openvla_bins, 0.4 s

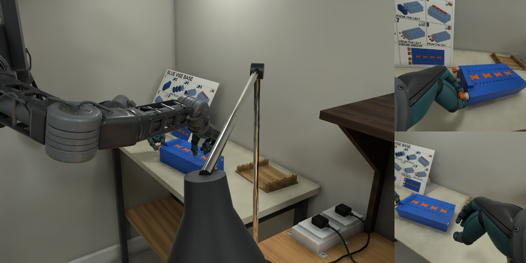R 10 62 1141, -24 77 59, 77 -22 60, 20, tips 15 29 124, 24 64 125, 6 64 125, -10 40 66. L -152 59 1412, 35 90 -25, -73 9 -67, 6, tips 15 -32 124, 15 -61 125, 7 -44 63, -10 -42 56. Base. Camera 595, 0 -94 -34

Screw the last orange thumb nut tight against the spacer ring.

128 128 128 128 128 128 55 128 128 128 128 128 128 128 128 128 128 128 128 127 128 128 165 142 89 0 128 128 128 128 128 128 128 127 128 128 127 127 128 128 128
